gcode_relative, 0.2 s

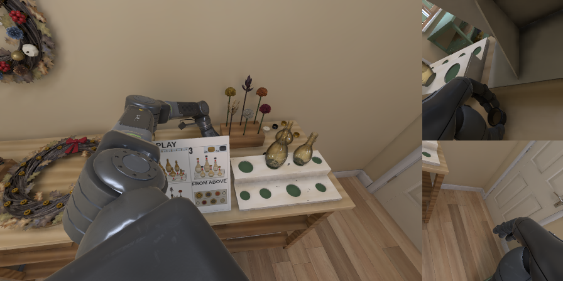R 301 -439 1085, 0 0 -100, 98 20 0, 96, tips 15 -12 123, 21 106 124, 4 106 125, -13 107 122, -28 104 102. L 363 493 832, -1 -1 -100, 2 100 -1, 27, tips 16 -27 124, 24 -69 125, 6 -69 125, -10 -43 56, -22 -42 51. Base. Head 53 46. Camera 39 65 1482, 42 55 -72, 79 -61 0

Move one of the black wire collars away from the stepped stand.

T2 G91 G1 X-0.1 Y0.2 Z-1.0 A0.0 B0.0 C0.0 S10.8
T2 M100 (thumb) 0.9 -8.7 -3.2
T2 M100 (index) -0.3 4.7 -1.2
T2 M100 (middle) -0.1 3.9 -1.4
